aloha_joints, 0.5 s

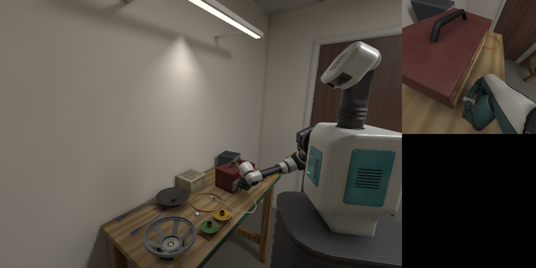R joints -31 54 115 16 -87 159, 277 -522 29, 43 -5 -90, -54 -81 -21, 1, tips 18 35 107, 19 57 108, 7 45 63, -10 43 56, -22 42 51. Torso joints 439. Base. Camera 326 591 646, 17 -96 -22, -98 -18 0
[-0.534, 0.946, 2.006, 0.278, -1.526, 2.771, 0.01, 0.018, 0.035, 0.107, 0.019, 0.057, 0.108, 0.007, 0.045, 0.063, -0.010, 0.043, 0.056, -0.022, 0.042, 0.051, 0.439, 0.000, 0.000, 0.000]

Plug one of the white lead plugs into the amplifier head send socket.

[-0.569, 0.960, 2.032, 0.277, -1.523, 2.802, 0.00, 0.019, 0.041, 0.105, 0.020, 0.051, 0.105, 0.006, 0.045, 0.063, -0.010, 0.043, 0.055, -0.022, 0.042, 0.050, 0.439, 0.000, 0.000, 0.000]
